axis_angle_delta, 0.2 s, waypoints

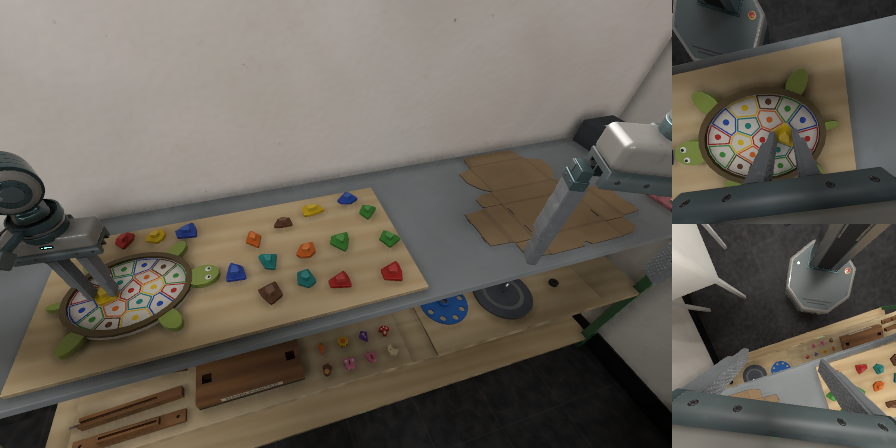R 439 -241 263, 0 0 -100, 0 100 0, 128. L 387 530 43, 0 0 -100, -41 91 0, 27. Base. Camera 134 17 572, 69 14 -71, 20 -98 0

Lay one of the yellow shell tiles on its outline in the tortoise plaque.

right position: 0.0 0.0 0.0; rotation: 0.84 -0.54 0.06 0.1
left position: 0.0 0.0 0.0; gripper: 3.2
base: 0.0 0.0 0.0
